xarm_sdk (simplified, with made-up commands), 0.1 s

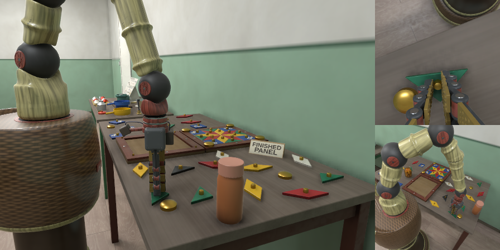R 424 -245 32, 0 0 -100, 0 100 0, 12. Base. Camera 465 -935 371, 6 97 -23, 100 -6 0
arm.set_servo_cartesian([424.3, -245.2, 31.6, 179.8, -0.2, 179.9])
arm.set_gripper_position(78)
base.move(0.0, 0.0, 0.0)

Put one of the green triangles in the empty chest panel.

arm.set_servo_cartesian([424.1, -242.1, 51.7, 179.7, -0.2, 179.9])
arm.set_gripper_position(3)
